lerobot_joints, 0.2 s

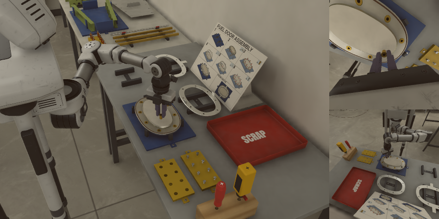R joints -65 97 76 127 76 96 -104, 610 0 948, 0 0 -100, 64 -77 0, 16. Torso joints 587. Base. Camera 191 -951 1788, 33 71 -62, 91 -41 1
{"j1.pos": -64.7, "j2.pos": 97.5, "j3.pos": 76.2, "j4.pos": 127.1, "j5.pos": 75.6, "j6.pos": 96.2, "j7.pos": -103.9, "grip.pos": 14, "t1.pos": 587.1, "forward.pos": 0.0, "left.pos": 0.0, "turn_left.pos": 0.0}

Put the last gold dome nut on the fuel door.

{"j1.pos": -70.6, "j2.pos": 96.5, "j3.pos": 76.4, "j4.pos": 123.8, "j5.pos": 77.1, "j6.pos": 97.5, "j7.pos": -94.7, "grip.pos": 0, "t1.pos": 587.1, "forward.pos": 0.0, "left.pos": 0.1, "turn_left.pos": 0.0}
